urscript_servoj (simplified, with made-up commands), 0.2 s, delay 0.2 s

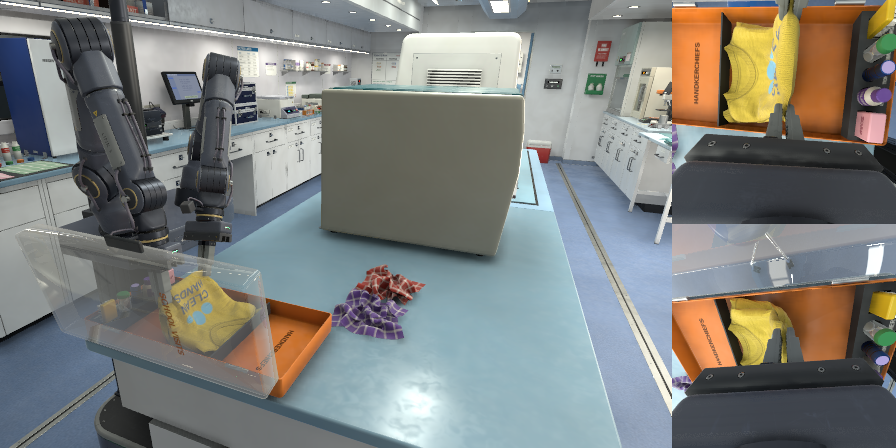R joints -1 23 -30 127 -28 15 91, 354 -349 114, 15 -8 -99, -99 1 -15, 7. L joints -50 59 -2 102 -1 11 -43, 352 -210 115, 13 -43 -90, -99 0 -14, 5. Torso joints 595. Base. Camera 989 -946 579, -35 87 -34, 93 38 2
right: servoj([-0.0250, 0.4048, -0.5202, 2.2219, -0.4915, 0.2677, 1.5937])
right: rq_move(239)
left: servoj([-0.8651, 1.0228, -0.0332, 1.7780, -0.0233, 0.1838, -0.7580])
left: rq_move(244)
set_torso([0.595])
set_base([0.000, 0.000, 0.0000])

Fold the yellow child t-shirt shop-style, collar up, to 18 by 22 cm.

right: servoj([-0.0061, 0.4925, -0.6142, 2.3387, -0.5337, 0.0306, 1.6031])
right: rq_move(241)
left: servoj([-0.9466, 1.0892, -0.0582, 1.8628, -0.0024, 0.0305, -0.7089])
left: rq_move(255)
set_base([0.000, 0.000, 0.0001])
